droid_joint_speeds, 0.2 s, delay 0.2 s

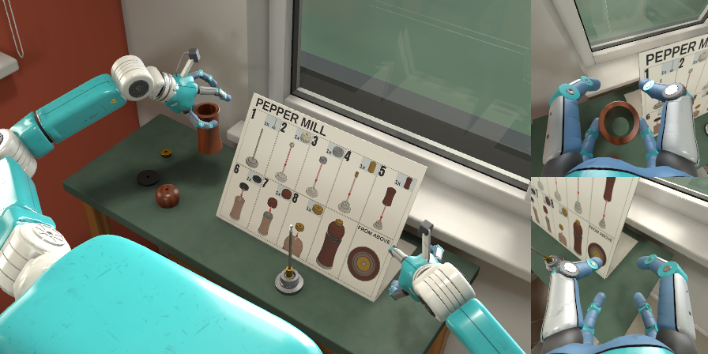R joints 45 62 -38 129 -129 62 -8, 488 -182 162, 63 43 -64, 3 -84 -54, 66, tips 0 -40 123, 40 0 123, 0 39 123, -39 0 123. L joints 50 71 -27 97 -103 55 -37, 611 358 253, 74 -33 -59, 9 -82 56, 75, tips 0 43 123, 43 0 123, 0 -46 123, -45 0 123. Torso joints 438. Camera -353 -406 1121, 63 41 -66, 54 -84 0

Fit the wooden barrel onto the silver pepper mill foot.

[0.00, 0.00, 0.00, 0.00, 0.00, 0.00, 0.00, 0.48, 0.000, 0.000, 0.000, 0.000, 0.000, 0.000, 0.000, 0.000, 0.000, 0.000, 0.000, 0.000, 0.22, -0.02, 0.05, 0.38, 0.17, 0.22, 0.16, 0.52, 0.000, 0.000, 0.000, 0.000, 0.000, 0.000, 0.000, 0.005, 0.000, 0.009, 0.000, 0.000, 0.000]
